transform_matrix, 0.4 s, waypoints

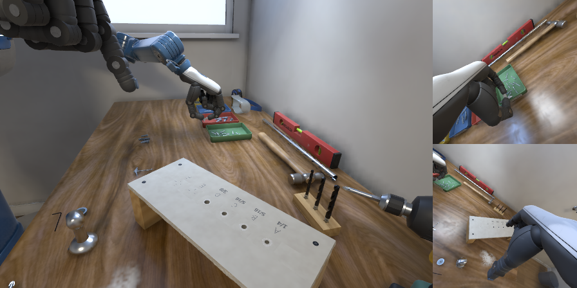R 520 -512 315, 0 0 -100, 100 0 0, 97, tips 21 -16 175, 22 143 178, 9 62 106, -14 57 94, -30 55 85. L 774 -22 70, -2 0 -100, -100 1 2, 3, tips 24 -48 155, 26 -81 157, 9 -63 91, -14 -60 82, -31 -58 74. Camera 640 -797 361, 20 87 -45, 98 -22 1
right matrix: 0.000 1.000 -0.002 0.520 1.000 0.000 0.001 -0.512 0.001 -0.002 -1.000 0.315; gripper: 0.097; thumb: 0.021 -0.016 0.175; index: 0.022 0.143 0.178; middle: 0.009 0.062 0.106; ring: -0.014 0.057 0.094; little: -0.030 0.055 0.085
left matrix: -0.014 -1.000 -0.019 0.774 -1.000 0.014 -0.001 -0.022 0.001 0.019 -1.000 0.070; gripper: 0.003; thumb: 0.024 -0.048 0.155; index: 0.026 -0.081 0.157; middle: 0.009 -0.063 0.091; ring: -0.014 -0.060 0.082; little: -0.031 -0.058 0.074

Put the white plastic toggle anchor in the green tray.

right matrix: 0.000 1.000 -0.002 0.520 1.000 0.000 0.000 -0.512 0.000 -0.002 -1.000 0.315; thumb: 0.021 -0.015 0.175; index: 0.022 0.148 0.176; middle: 0.008 0.061 0.106; ring: -0.014 0.058 0.094
left matrix: -0.011 -1.000 -0.003 0.858 -1.000 0.011 -0.006 -0.005 0.006 0.003 -1.000 0.045; gripper: 0.000; thumb: 0.025 -0.052 0.154; index: 0.027 -0.078 0.155; little: -0.030 -0.058 0.074
